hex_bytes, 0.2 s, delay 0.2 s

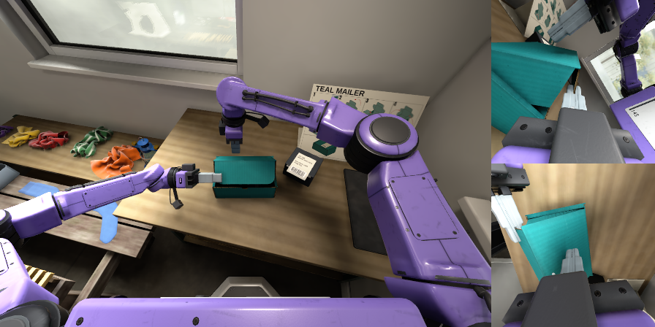R -34 461 422, 0 100 0, 0 0 100, 0. L -88 491 324, 100 0 1, 1 -71 -70, 2. Base. Head 0 52. Camera 635, 0 79 61, 100 0 0

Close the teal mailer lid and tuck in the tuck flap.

85C6908257FA803802263800855802802803682FFF800800800800800
